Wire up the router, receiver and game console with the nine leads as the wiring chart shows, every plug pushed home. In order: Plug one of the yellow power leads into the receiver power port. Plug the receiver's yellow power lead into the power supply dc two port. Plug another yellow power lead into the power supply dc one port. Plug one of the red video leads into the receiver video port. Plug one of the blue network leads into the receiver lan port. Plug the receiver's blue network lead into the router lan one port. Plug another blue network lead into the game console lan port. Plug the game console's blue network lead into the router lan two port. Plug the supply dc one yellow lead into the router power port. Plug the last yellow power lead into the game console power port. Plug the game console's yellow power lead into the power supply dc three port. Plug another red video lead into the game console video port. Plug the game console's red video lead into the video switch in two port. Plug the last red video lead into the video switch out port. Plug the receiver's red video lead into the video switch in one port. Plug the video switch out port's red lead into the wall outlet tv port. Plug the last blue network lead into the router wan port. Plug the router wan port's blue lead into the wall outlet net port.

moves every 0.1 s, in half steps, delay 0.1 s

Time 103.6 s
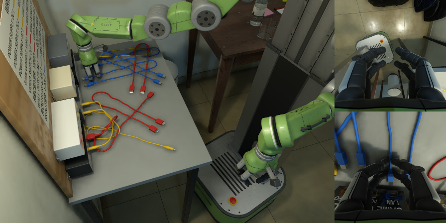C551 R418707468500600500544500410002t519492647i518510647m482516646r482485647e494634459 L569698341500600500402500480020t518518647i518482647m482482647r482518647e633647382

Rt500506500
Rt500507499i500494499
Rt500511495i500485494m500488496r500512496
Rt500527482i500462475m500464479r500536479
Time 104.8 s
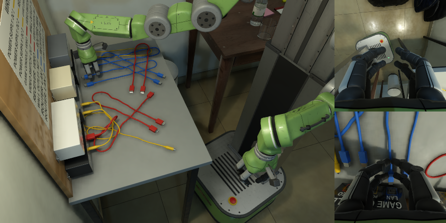C551 R418703468500600500544500410000t519494647i518509647m482513645r482490645e495634459 L568698341500600500402500480020t518518647i518482647m482482647r482518647e633647382

R504462499
R502480499
R500492500
hold
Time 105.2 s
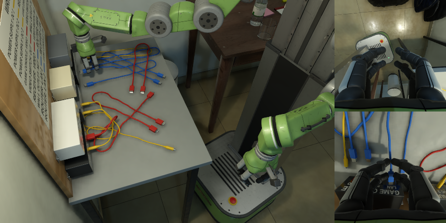C551 R418696468500600500544500410000t519494647i518509647m482513645r482490645e495632459 L569698341500600500402500480020t518518647i518482647m482482647r482518647e633647382

hold
hold
R511484491
R517468479
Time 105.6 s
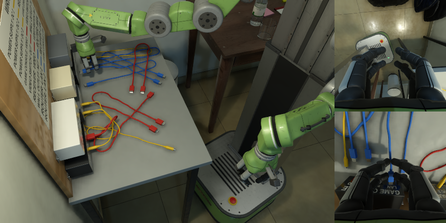C551 R419695467500600500544500410000t519494647i518509647m482513645r482490645e496632458 L568698341500600500402500480020t518518647i518482647m482482647r482518647e633647382

R529458457
R538456434500502500500
R541470410499504498500
R542484393499504498500
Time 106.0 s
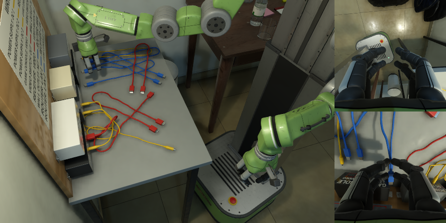C551 R426687454500600500543500410000t519494647i518509647m482513645r482490645e502634452 L569698341500600500402500480020t518518647i518482647m482482647r482518647e633647382

R540494387499504498500
R538498384497506499500
R538500384497506499500
R541498384497504499500
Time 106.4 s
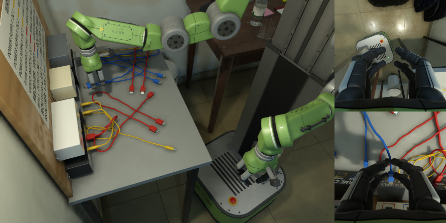C551 R433687432500600499539499408000t519494647i518509647m482513645r482490645e507637445 L568698341500600500402500480020t518518647i518482647m482482647r482518647e633647382

R542498386497504499500
R540498387499504498500
R542498386499504498500
R542498386497506499500
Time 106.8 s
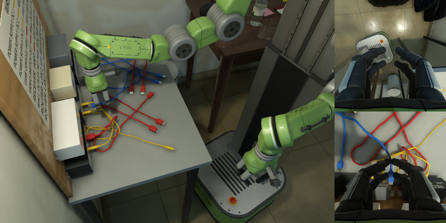C551 R442686404500600499536499407000t519494647i518509647m482513645r482490645e512639433 L569698341500600500402500480020t518518647i518482647m482482647r482518647e633647382

R543500387497506499500
R541500389497504499500
R541506391497504499500
R538516398
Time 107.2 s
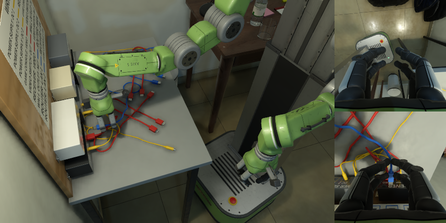C551 R450687383501600498533498406000t519494647i518509647m482513645r482490645e514640425 L569698341500600500402500480020t518518647i518482647m482482647r482518647e633647382

R528536416498502501500
R517552436
R498554458
R481544474
